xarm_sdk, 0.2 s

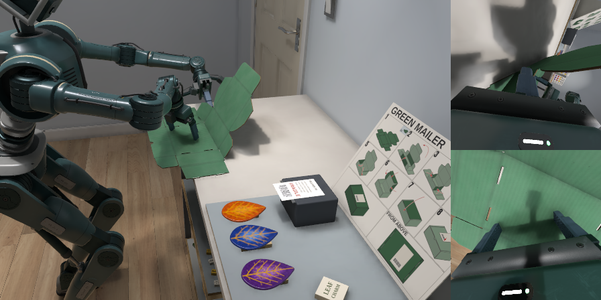R 471 10 798, 22 20 -95, 64 -77 -2, 109. L 595 138 834, 8 -84 -53, -1 -53 85, 0. Base. Camera 329 -1344 1479, 19 85 -49, 98 -22 0
right.set_servo_cartesian([471.2, 9.6, 797.8, -179.1, -17.4, 39.3])
right.set_gripper_position(841)
left.set_servo_cartesian([595.3, 138.2, 833.8, 122.1, -3.0, 3.7])
left.set_gripper_position(0)
base.move(0.0, 0.0, 0.0)

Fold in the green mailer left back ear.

right.set_servo_cartesian([472.5, 7.6, 786.0, -177.1, -17.0, 38.9])
right.set_gripper_position(849)
left.set_servo_cartesian([591.5, 154.4, 832.0, 129.2, -3.8, 3.8])
base.move(0.0, 0.1, 0.0)
